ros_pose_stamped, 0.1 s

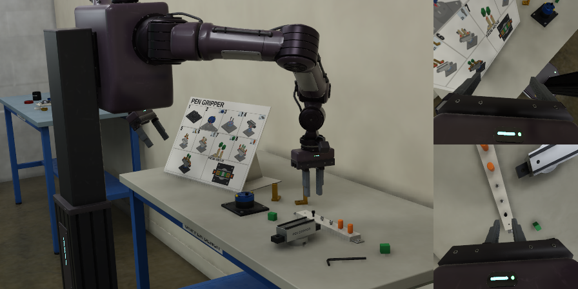R 475 -233 87, -1 0 -100, -98 19 1, 26. L 277 393 156, 37 -45 -82, -77 -64 0, 110. Base. Camera -551 -1636 621, 45 86 -22, 88 -47 -5
right_pose: {position: {x: 0.4747, y: -0.2333, z: 0.0874}, orientation: {x: 0.635, y: -0.773, z: -0.002, w: 0.003}}
right_gripper: {position: 0.0259}
left_pose: {position: {x: 0.2772, y: 0.3927, z: 0.1558}, orientation: {x: 0.863, y: -0.404, z: 0.273, w: 0.130}}
left_gripper: {position: 0.1100}
base: {forward: 0.0000, left: 0.0000, turn_left: 0.000}

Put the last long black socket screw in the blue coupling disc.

right_pose: {position: {x: 0.4744, y: -0.2331, z: 0.0819}, orientation: {x: 0.635, y: -0.773, z: -0.002, w: 0.003}}
left_pose: {position: {x: 0.2772, y: 0.3926, z: 0.1559}, orientation: {x: 0.863, y: -0.404, z: 0.273, w: 0.130}}
base: {forward: -0.0001, left: -0.0001, turn_left: 0.000}
